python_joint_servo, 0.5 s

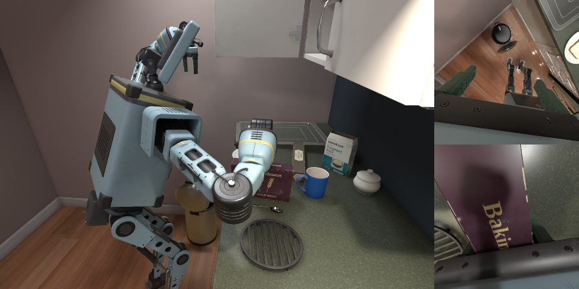R joints 11 80 23 134 -90 104 -91, 321 -412 980, 0 -1 -100, 75 66 0, 66. L joints 166 44 -98 92 -50 115 -125, 395 252 1307, 0 0 -100, 0 -100 0, 110. Torso joints 430. Camera -198 -950 1475, 48 77 -42, 84 -54 -2
right.servo_j([0.193, 1.404, 0.404, 2.332, -1.578, 1.810, -1.585])
right.gripper.move(0.066)
left.servo_j([2.893, 0.763, -1.711, 1.611, -0.867, 2.010, -2.176])
left.gripper.move(0.110)
torso.move(0.430)

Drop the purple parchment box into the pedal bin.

right.servo_j([0.193, 1.403, 0.405, 2.333, -1.579, 1.812, -1.586])
right.gripper.move(0.057)
